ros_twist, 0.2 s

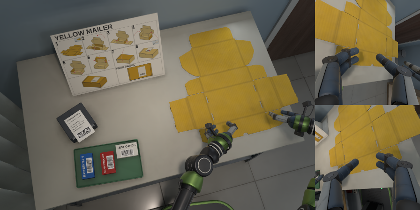R 505 -297 933, 55 33 -77, -3 -91 -41, 40, tips 0 -29 146, 12 28 147, -12 28 147. L 478 -65 940, 64 -31 -70, 15 -85 51, 40, tips 0 29 145, 12 -28 147, -12 -28 147. Base. Camera 173 232 2144, 33 -5 -94, -11 -99 1

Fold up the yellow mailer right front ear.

right_twist: {linear: {x: 0.001, y: -0.003, z: -0.002}, angular: {x: 0.00, y: 0.00, z: 0.00}}
right_gripper: {position: 0.040}
right_thumb: {thumb_x: 0.000, thumb_y: 0.000, thumb_z: 0.000}
right_index: {index_x: 0.000, index_y: 0.000, index_z: 0.000}
right_middle: {middle_x: 0.000, middle_y: 0.000, middle_z: 0.000}
left_twist: {linear: {x: 0.001, y: -0.003, z: -0.001}, angular: {x: 0.00, y: 0.00, z: 0.00}}
left_gripper: {position: 0.040}
left_thumb: {thumb_x: 0.000, thumb_y: 0.000, thumb_z: 0.000}
left_index: {index_x: 0.000, index_y: 0.000, index_z: 0.000}
left_middle: {middle_x: 0.000, middle_y: 0.000, middle_z: 0.000}
cmd_vel: {linear: {x: 0.062, y: -0.228}, angular: {z: 0.08}}
